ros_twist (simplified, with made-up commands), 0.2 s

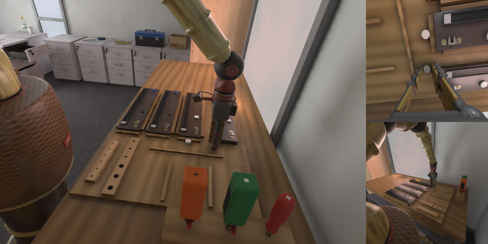R 729 -101 42, 1 0 -100, 36 93 0, 28. Base. Camera 494 -615 487, 18 81 -55, 98 -17 6

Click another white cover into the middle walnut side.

twist: {linear: {x: 0.000, y: 0.000, z: 0.000}, angular: {x: 0.00, y: 0.00, z: 0.00}}
gripper: {position: 0.010}
cmd_vel: {linear: {x: 0.000, y: 0.000}, angular: {z: 0.00}}
